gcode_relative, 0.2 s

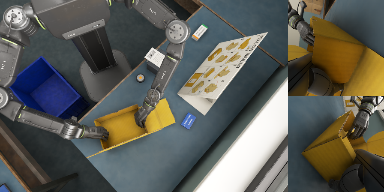R 559 -144 21, 35 -3 -94, 15 99 3, 12, tips 12 33 103, 18 57 104, 4 58 104, -10 58 102, -23 58 92. L 584 80 20, 56 -5 -83, 5 100 -3, 0, tips 13 -33 104, 18 -42 105, 2 -42 104, -11 -43 102, -23 -42 91. Base. Camera 704 27 1045, -24 11 -96, 41 91 1

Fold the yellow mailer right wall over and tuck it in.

T1 G91 G1 X0.0 Y0.0 Z0.0 A0.0 B0.0 C0.0 S0.0
T1 M100 (little) 0.2 -1.0 0.0
T2 M100 (thumb) -0.2 0.0 1.7
T2 M100 (index) 0.2 -1.1 0.1
T2 M100 (middle) 0.3 0.5 -0.2
